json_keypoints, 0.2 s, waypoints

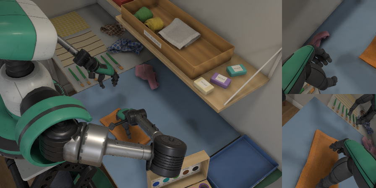R 324 -16 49, 0 0 -100, 12 99 0, 96, tips 15 -12 123, 21 106 124, 4 106 125, -13 106 122, -27 101 104. L 377 208 106, -1 -1 -100, -97 24 1, 40, tips 15 -19 124, 21 -75 125, 4 -75 125, -12 -75 121, -28 -78 109. Base. Camera -26 -653 1092, 38 55 -75, 83 -56 1
{"right": {"points": [324.6, -16.0, 168.6, 317.5, -74.0, 48.8, 331.1, 41.2, 48.4], "thumb": [15.1, -11.9, 123.1], "index": [20.6, 105.7, 124.1], "middle": [4.2, 106.1, 125.2], "ring": [-13.0, 106.2, 122.0], "little": [-27.3, 101.2, 103.9]}, "left": {"points": [378.0, 209.6, 225.7, 347.5, 215.5, 106.0, 406.2, 201.2, 105.5], "thumb": [15.1, -19.2, 124.2], "index": [20.9, -74.6, 125.4], "middle": [4.0, -74.5, 125.3], "ring": [-12.2, -74.9, 121.5], "little": [-27.6, -77.6, 109.1]}, "base": [0.0, 0.0, 0.000]}

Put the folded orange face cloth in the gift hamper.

{"right": {"points": [325.5, -16.5, 164.3, 326.1, -74.9, 44.5, 324.5, 41.1, 44.1], "thumb": [14.7, -12.4, 123.3], "middle": [4.2, 106.3, 125.2], "ring": [-12.8, 105.3, 122.0], "little": [-28.1, 104.4, 101.8]}, "left": {"points": [377.9, 209.7, 225.8, 347.5, 215.5, 106.1, 406.0, 201.2, 105.6], "thumb": [14.5, -18.5, 124.0], "index": [20.8, -74.1, 125.4], "middle": [3.9, -75.3, 125.2], "ring": [-12.3, -75.4, 121.5], "little": [-27.6, -78.3, 109.1]}, "base": [-0.1, 0.0, 0.000]}
